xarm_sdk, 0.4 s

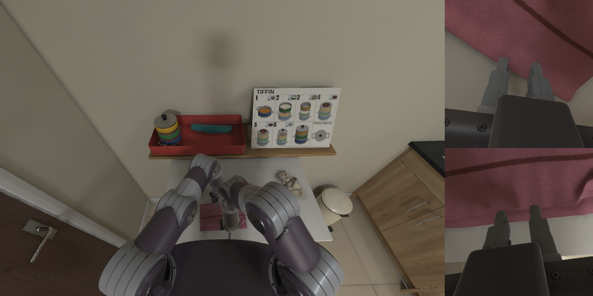R 318 -32 49, 26 3 -96, 12 -99 0, 26. L 439 19 57, -6 -2 -100, -49 87 1, 26. Base. Head 0 48. Camera 22 0 1013, 67 0 -74, 0 -100 0
right.set_servo_cartesian([317.6, -32.3, 48.9, -179.9, -15.4, 6.6])
right.set_gripper_position(239)
left.set_servo_cartesian([438.8, 19.4, 57.5, 179.4, -3.3, -150.5])
left.set_gripper_position(232)
base.move(0.0, 0.0, 0.0)
head.move(-0.1, 48.0)

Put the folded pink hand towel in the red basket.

right.set_servo_cartesian([315.1, -20.5, 40.4, -179.6, -16.2, 4.7])
left.set_servo_cartesian([443.3, 7.9, 46.0, 179.5, -4.5, -165.6])
